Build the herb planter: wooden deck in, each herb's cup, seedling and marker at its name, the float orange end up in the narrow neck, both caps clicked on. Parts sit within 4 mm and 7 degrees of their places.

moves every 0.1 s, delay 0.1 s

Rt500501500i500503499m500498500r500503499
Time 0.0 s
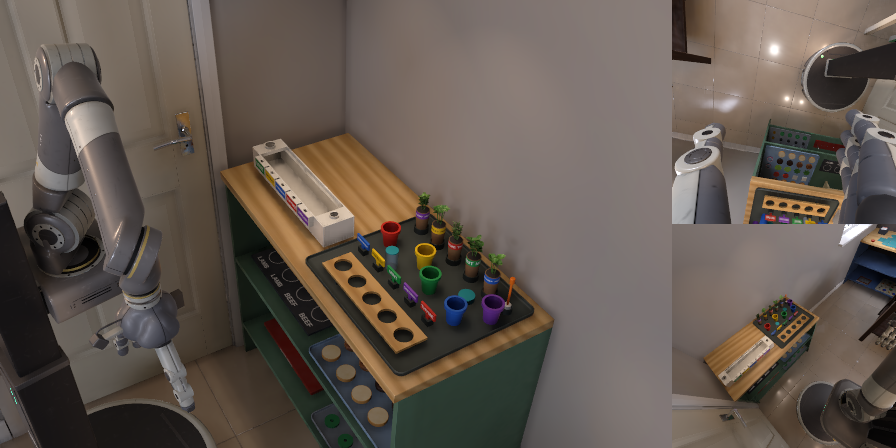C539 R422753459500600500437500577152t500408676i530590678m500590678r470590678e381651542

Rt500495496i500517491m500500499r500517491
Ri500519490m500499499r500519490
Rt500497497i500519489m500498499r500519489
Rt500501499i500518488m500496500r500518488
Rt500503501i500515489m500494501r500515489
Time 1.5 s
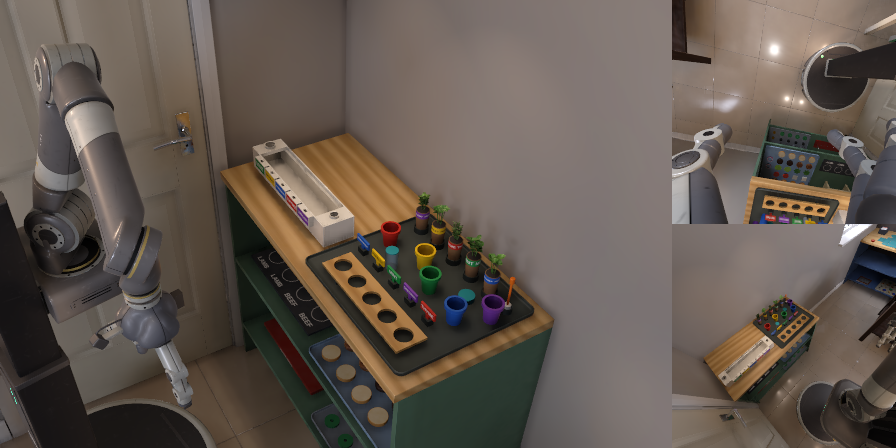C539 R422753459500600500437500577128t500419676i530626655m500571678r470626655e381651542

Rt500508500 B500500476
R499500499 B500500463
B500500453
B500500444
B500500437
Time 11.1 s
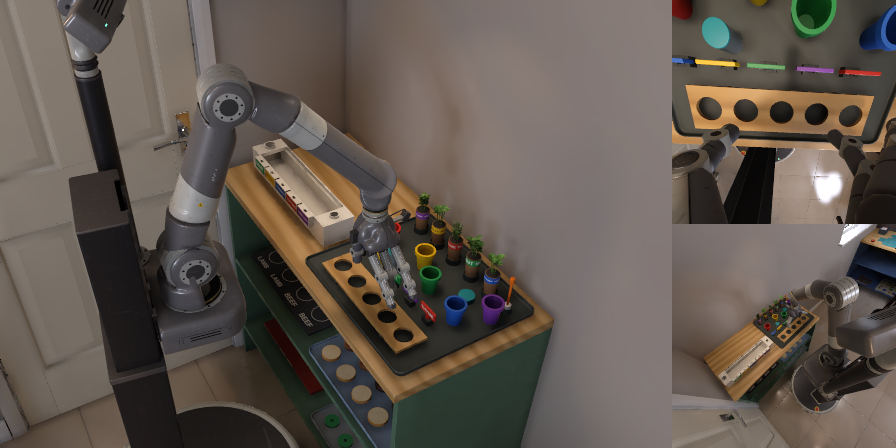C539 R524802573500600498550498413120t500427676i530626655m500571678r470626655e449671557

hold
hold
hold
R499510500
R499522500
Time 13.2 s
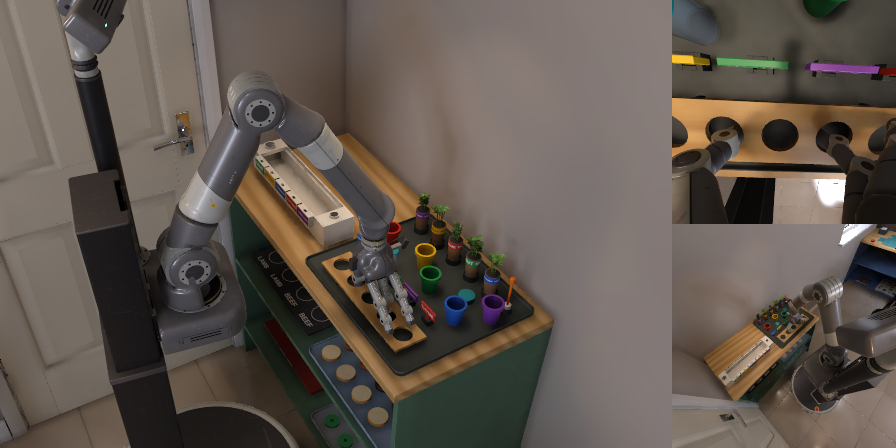C539 R524822573500600499549499413090t500437675i530626655m500550679r470626655e462677562

Rt500516499m500481498
Rt500517500
Rt500518501
hold
R500497500
R500488500
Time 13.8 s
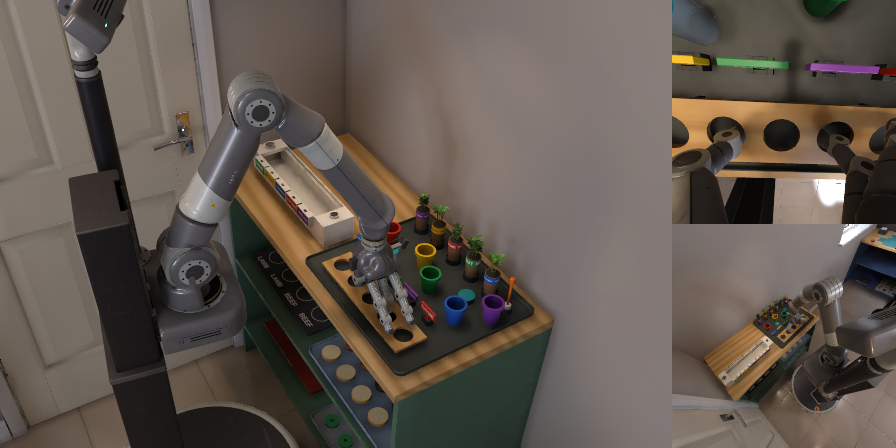C539 R524822573500600499549499413089t500440676i530626655m500552679r470626655e462677562

R500475500
R498461504
R495453511
R490458524
R484469537
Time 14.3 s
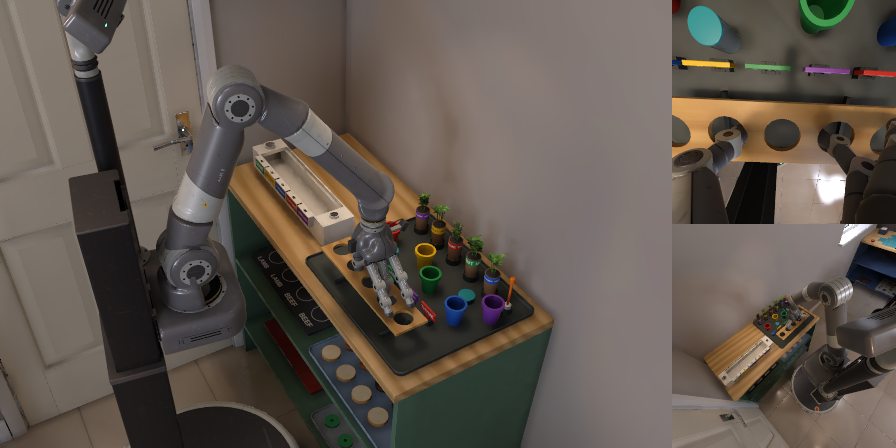C539 R523806576501600499549499413089t500440676i530626655m500552679r470626655e450671559

R481484546
R479495550
R479500551
R478500551
R478500550
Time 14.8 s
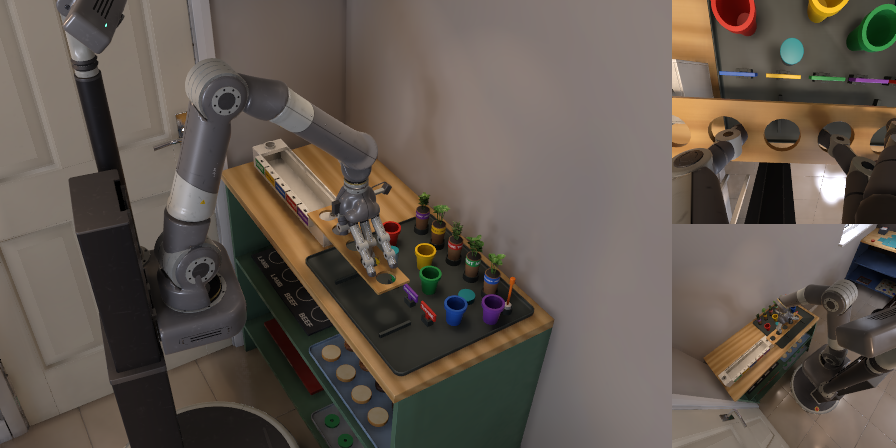C539 R513798600501600498549498413089t500440676i530626655m500552679r470626655e443670562

R478501550
R479501550
R478501550
R478500550
R478500550
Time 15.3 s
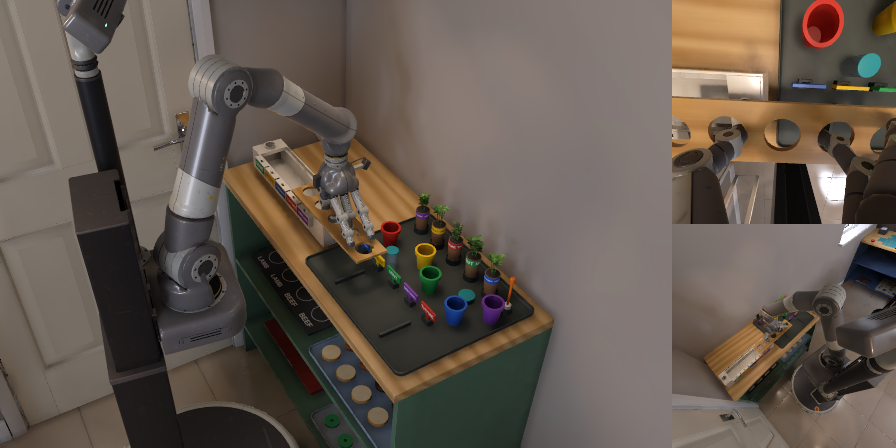C539 R499799631501600498549498413089t500440676i530626655m500552679r470626655e444673574

R478501550
R478501550
R479500550
R479500549
R478501550
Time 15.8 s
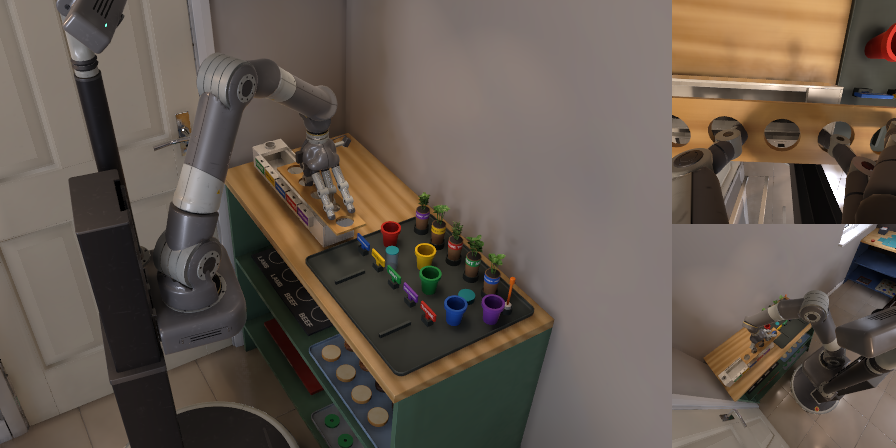C539 R488799656501600498549498413089t500440676i530626655m500552679r470626655e445677585

R478501550
R480502546
R483504540
R489511527
R494516513
